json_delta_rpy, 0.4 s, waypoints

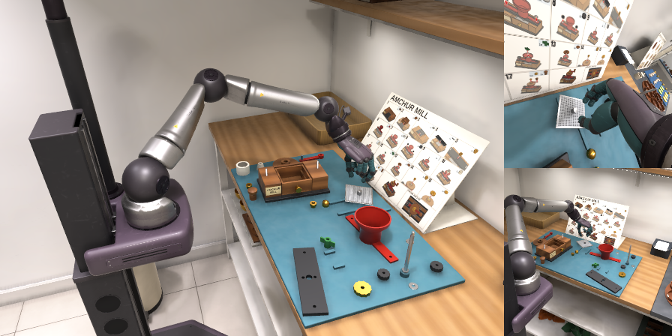R 690 36 94, 0 0 -100, 63 -78 0, 28, tips 15 25 124, 23 68 126, 6 68 125, -10 40 66, -21 39 60. Base. Camera 113 -862 748, 22 83 -51, 96 -28 -5

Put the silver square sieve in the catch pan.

{"arm": {"position": {"x": 7.1, "y": -3.1, "z": -29.2}, "rotation": {"roll": 0.1, "pitch": -0.3, "yaw": 4.1}, "thumb": {"thumb_x": 0.1, "thumb_y": -0.4, "thumb_z": 0.5}, "index": {"index_x": 0.0, "index_y": 0.2, "index_z": 0.0}, "middle": {"middle_x": 0.0, "middle_y": 0.2, "middle_z": 0.1}, "ring": {"ring_x": 0.0, "ring_y": 0.0, "ring_z": 0.1}, "little": {"little_x": 0.0, "little_y": 0.0, "little_z": -0.1}}, "base": {"forward": -0.2, "left": 0.5, "turn_left": 0.0}}
